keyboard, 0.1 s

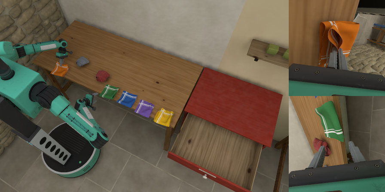R -463 1512 916, 36 62 70, -29 78 -55, 59. L -853 1541 1310, -25 79 -55, -35 -61 -71, 2. Base. Camera 2385, -3 85 52, 100 4 0

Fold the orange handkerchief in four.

L> f5 w1 k1 x2
